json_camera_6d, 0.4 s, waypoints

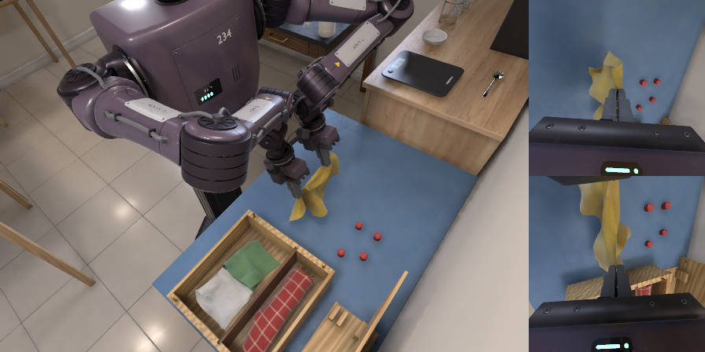R 89 47 875, 35 71 61, 68 26 -69, 1. L 177 -43 929, 36 71 60, 67 25 -70, 2. Base. Camera 901, -10 -59 -80
{"right": {"position": [0.089, 0.047, 0.875], "rotation": [0.650, -0.650, 0.393, 0.676, 0.258, -0.691], "gripper": 0.001}, "left": {"position": [0.177, -0.043, 0.929], "rotation": [0.644, -0.659, 0.389, 0.674, 0.247, -0.696], "gripper": 0.002}, "base": [0.000, 0.000, 0.000]}

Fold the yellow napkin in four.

{"right": {"position": [0.089, 0.047, 0.874], "rotation": [0.648, -0.660, 0.380, 0.674, 0.265, -0.689], "gripper": 0.001}, "left": {"position": [0.178, -0.044, 0.924], "rotation": [0.644, -0.657, 0.392, 0.678, 0.254, -0.690], "gripper": 0.000}, "base": [0.000, 0.000, 0.000]}
